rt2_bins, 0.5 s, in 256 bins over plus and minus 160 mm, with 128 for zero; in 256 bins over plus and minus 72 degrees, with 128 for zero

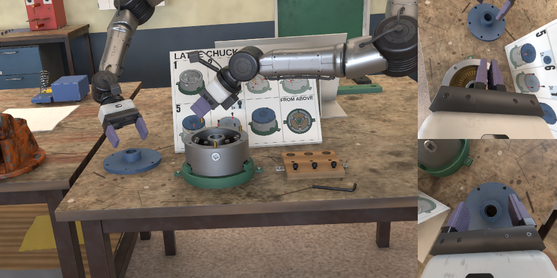R 455 -381 76, 31 67 -67, 91 -42 0, 76. L 416 -174 162, 12 -74 -67, -99 -16 0, 7. Base. Camera 1381 438 499, -80 -49 -34, -50 86 -7

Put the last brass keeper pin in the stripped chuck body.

0 128 128 128 128 128 128 50 135 111 114 127 128 135 254 128 128 128
